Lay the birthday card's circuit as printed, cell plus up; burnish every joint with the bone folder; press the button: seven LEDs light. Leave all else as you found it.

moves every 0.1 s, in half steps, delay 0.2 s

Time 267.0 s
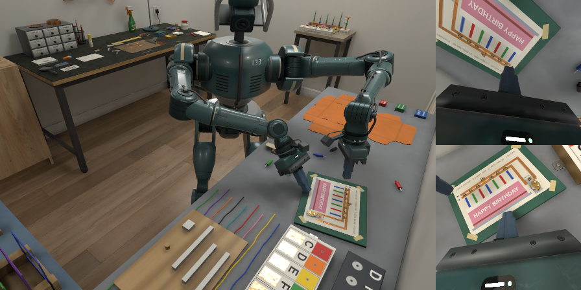C535 R574656411548572450427501432000e475603451 L604647415509599491508509599000e638580483

L493532431495486509500
L494536461
L496532483498496501500
L497520497
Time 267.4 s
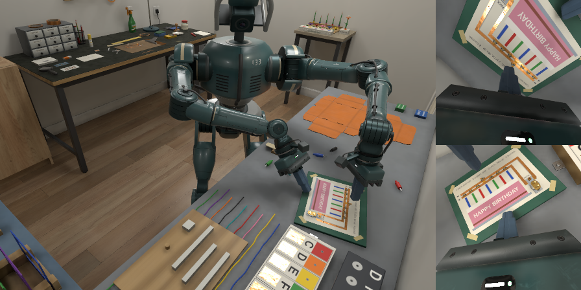C535 R574656411548572450427501432000e475603451 L604651397502599489493511599000e628584472

hold
hold
hold
hold
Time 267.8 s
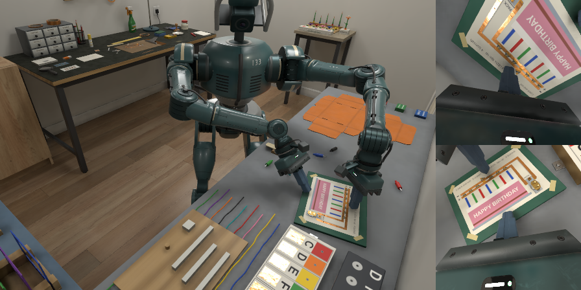C535 R574656411548572450427501432000e475603451 L603655395501599488491512599000e627587470

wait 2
L503504500
L506508501
L504510502500502500500
L501510502
L500508500
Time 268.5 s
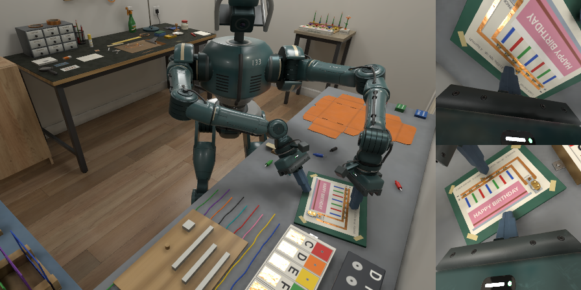C535 R574656411548572450427501432000e475603451 L604656395501599488491512599000e628587471

hold
L499502498
L498502501
L497502503
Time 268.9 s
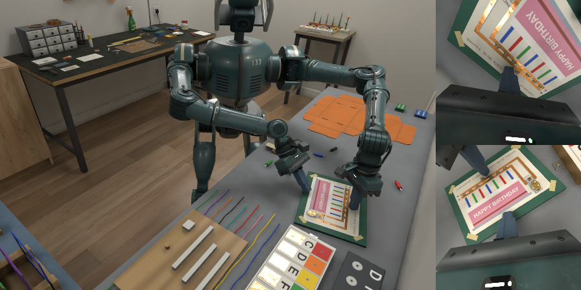C535 R574656411548572450427501432000e475603451 L604657395501599488492512599000e628588471

hold
hold
L498502501
hold
hold
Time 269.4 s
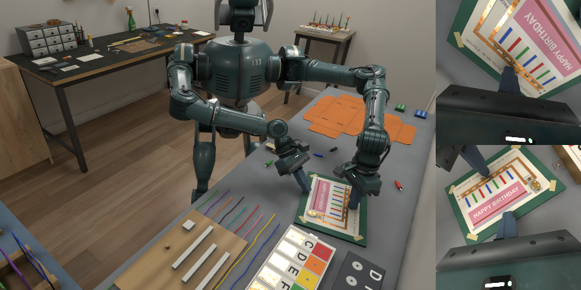C535 R574656411548572450427501432000e475603451 L604657396502599488492512599000e628588471

L500502500
hold
hold
hold
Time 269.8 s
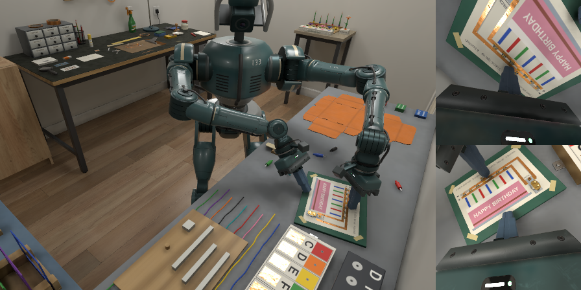C535 R574656411548572450427501432000e475603451 L603657396501599488492512599000e628587471

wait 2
L500502500
hold
L500502500
hold
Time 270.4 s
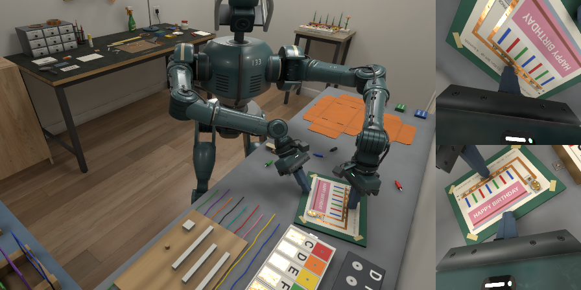C535 R574656411548572450427501432000e475603451 L603657396501599488492512599000e628587471

L500502500501500502500
hold
hold
hold
L500502500
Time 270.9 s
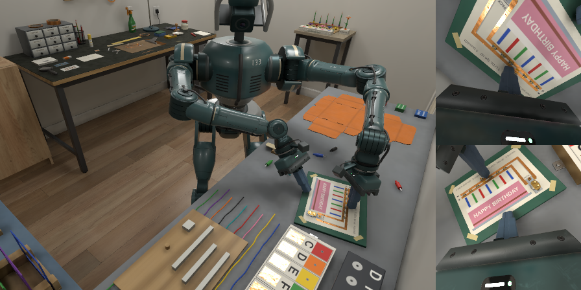C535 R574656411548572450427501432000e475603451 L603657397501599488492512599000e628588471

L498502501
L498502501501500502500
L498502501
L498502501
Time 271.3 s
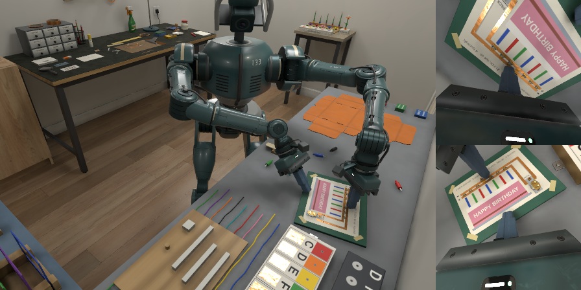C535 R574656411548572450427501432000e475603451 L603657397501599488492512599000e629587471

L498502501
L498502501
hold
L500502500
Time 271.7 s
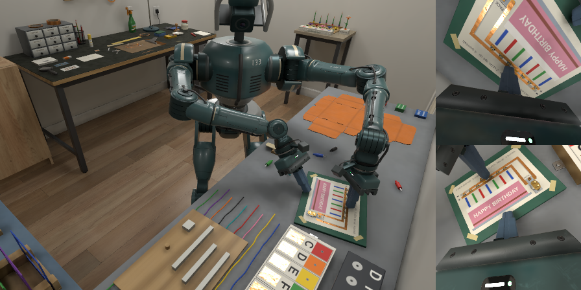C535 R574656411548572450427501432000e475603451 L602657397500599489492511599000e629588471

L500502500
hold
L500502500
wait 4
L500500497499500498500
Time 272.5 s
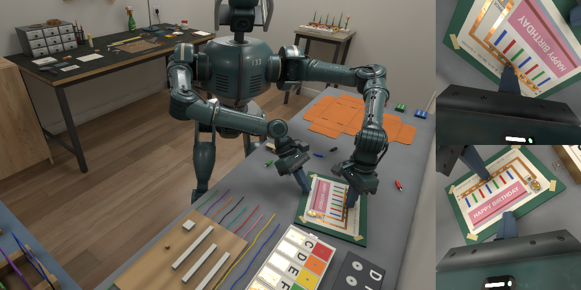C535 R574656411548572450427501432000e475603451 L602657398500599489492511599000e629587472

hold
L500496497
L500494497
L500496497501504502500
L503500500503510500500
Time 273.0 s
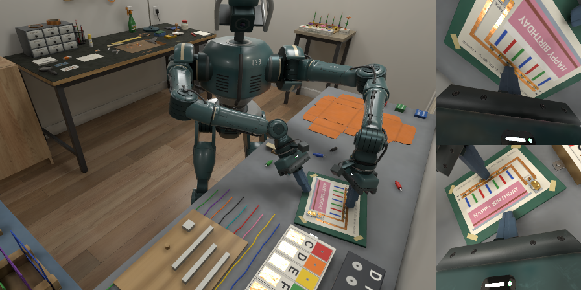C535 R574656411548572450427501432000e475603451 L602657397501599488492512599000e629587472

L504502502504520499500
L505500503506526501500
L505498503507532499500e496498498
L507498505507536499500
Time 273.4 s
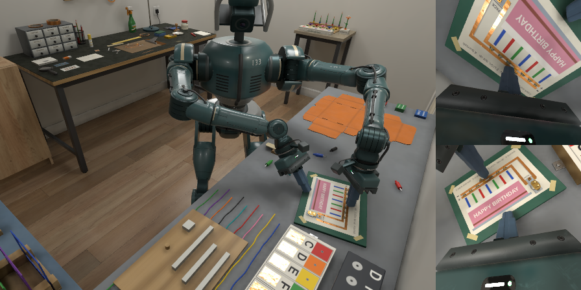C535 R574656411548572450427501432000e475603451 L603656398500599490500510599000e629587472

L507498505507536499500
L508500507509536498500
L507500505507538497500
L505500506507538497500
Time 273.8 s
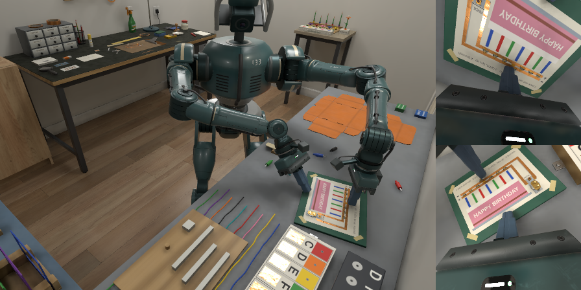C535 R574656411548572450427501432000e475603451 L604655399499600495524505597000e628588471

L507502505507536497500
L507502505507536497500e491498492
L507504505507536497500e491494495
L507502505506536495500
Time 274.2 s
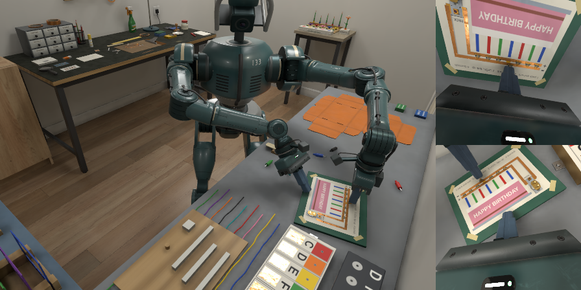C535 R574656411548572450427501432000e475603451 L605655400500600501550499587000e627589470

L507504505505538493500
L507504505505538493500
L505504506506532495500
L505502503505528496500
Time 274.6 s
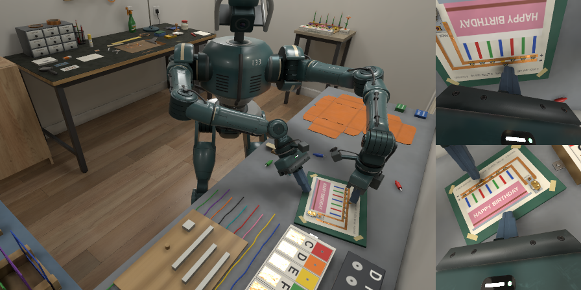C535 R574656411548572450427501432000e475603451 L607655401505600505571493570000e626588469

L504502502502520496500
L504502502500514497500
hold
hold
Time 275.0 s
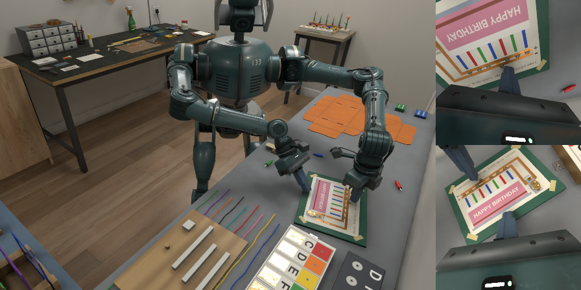C535 R574656411548572450427501432000e475603451 L607656402510599506584489553000e625588469

hold
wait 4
L501504502502494499500
L501506504502488499500
L500508503503486500500
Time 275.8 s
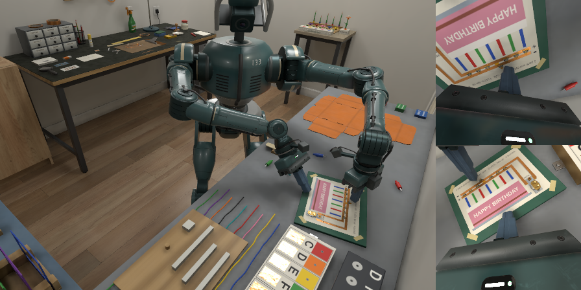C535 R574656411548572450427501432000e475603451 L608656403510599506585488551000e626588469

L498508501503486500500
L499506498500492500500
L499504498
L500504497
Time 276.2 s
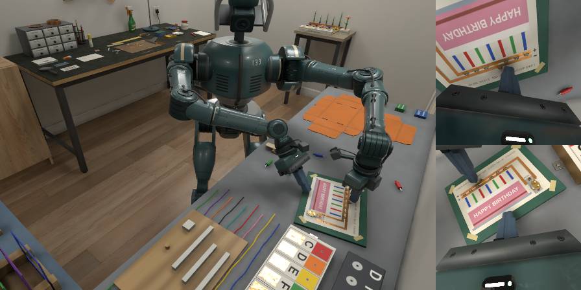C535 R574656411548572450427501432000e475603451 L608657403510599508580487558000e625589468

L499504498
hold
L497504497
hold
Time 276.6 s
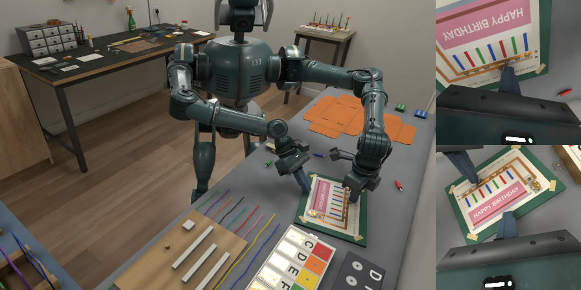C535 R574656411548572450427501432000e475603451 L607657403510599508579487559000e625589468

L495504497
hold
L495504497
L496504495500502500500
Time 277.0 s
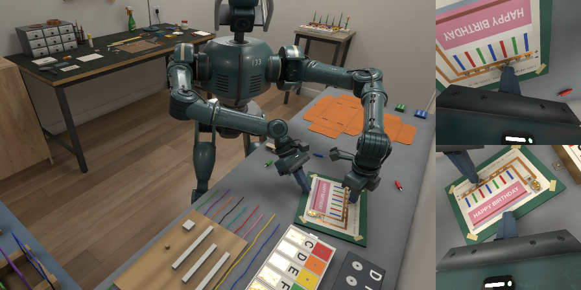C535 R574656411548572450427501432000e475603451 L607657403510599508579487559000e625589468

L495504497500504500500
L497504497500506500500
L497504497501506502500
L496504495501506502500
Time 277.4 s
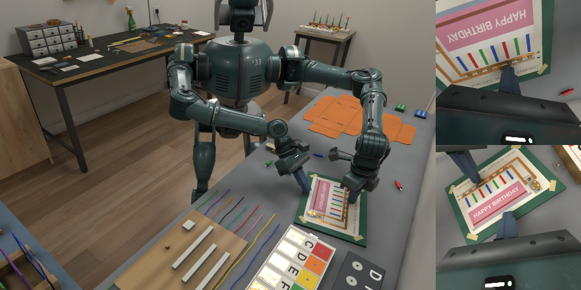C535 R574656411548572450427501432000e475603451 L606657403510599508580487558000e624589468

L495504497500506500500e495494497
hold
L499504498500504500500
L499504498500504500500
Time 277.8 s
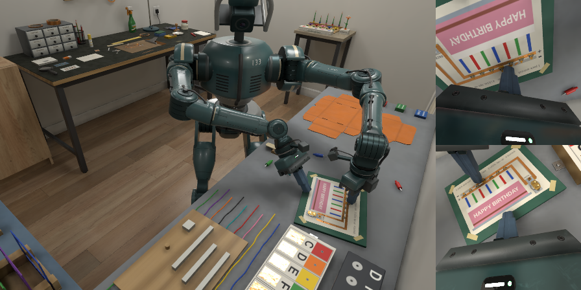C535 R574656411548572450427501432000e475603451 L605657402510599507583487555000e623589467

L497504497
L500504497502502499500
hold
hold
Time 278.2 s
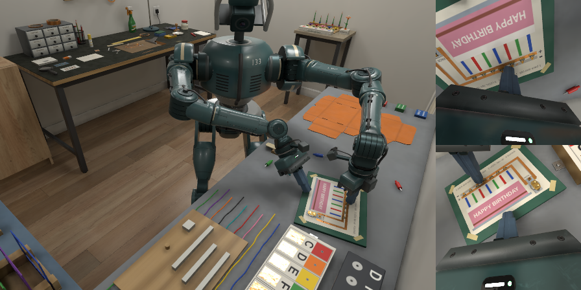C535 R574656411548572450427501432000e475603451 L604657402511599507584487553000e623589467

hold
hold
L500504500
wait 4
L502502499
L502500499
L503496500
L503494500
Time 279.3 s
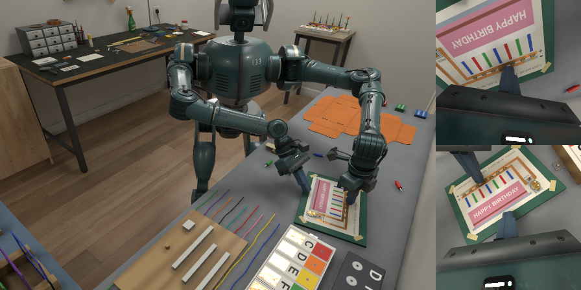C535 R574656411548572450427501432000e475603451 L604657402511599507584487552000e623589467

L502494499500494503500
L500498497498488504500
L499500496497482505500
L498500494497476505500
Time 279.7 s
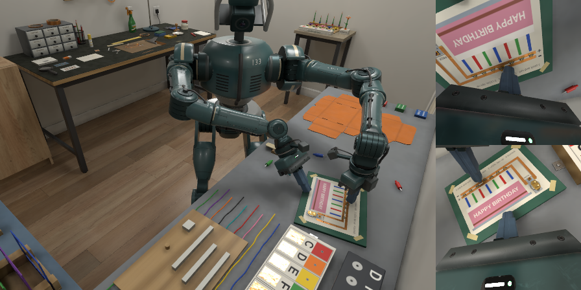C535 R574656411548572450427501432000e475603451 L605656402510599507583488554000e623588467

L498500491495468507500
L498500491492464506500
L498498491492464506500
L498498491492464506500e509496508
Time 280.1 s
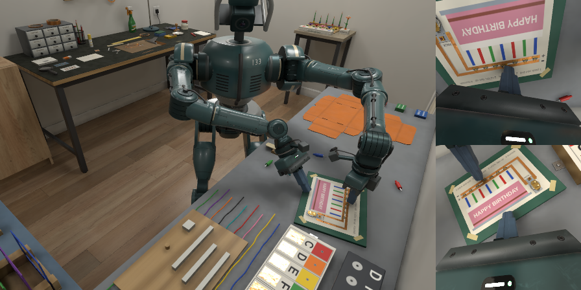C535 R574656411548572450427501432000e475603451 L604656401504600505571493570000e624589468

L498500491492464506500e508494507
L498500491491464505500e510494510
L498500491491464505500e510494510
L498502491491464505500
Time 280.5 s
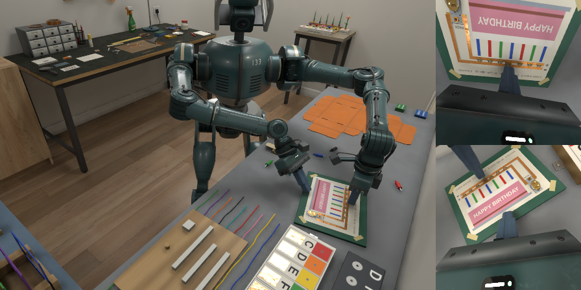C535 R574656411548572450427501432000e475603451 L604655399500600499550501586000e626588469

L498504491490464503500
L497504493490466503500
L497502493491466502500
L498502491490464500500
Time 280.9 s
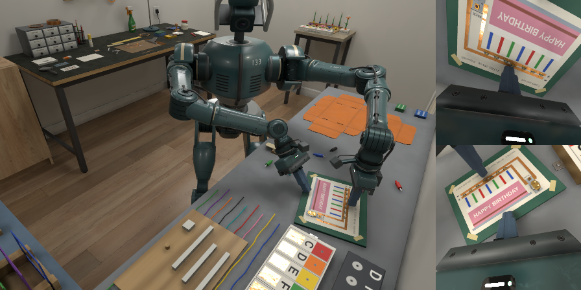C535 R574656411548572450427501432000e475603451 L603655397498600491526509596000e628588471

L498504491490468500500
L499504493493472501500
L499502496494480499500
L500502497497488500500
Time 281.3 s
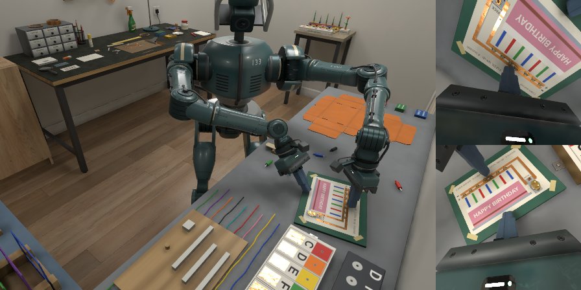C535 R574656411548572450427501432000e475603451 L602656396500599484502516599000e630587472

L500502497498494501500
L500502497500498500500
L500502500
hold
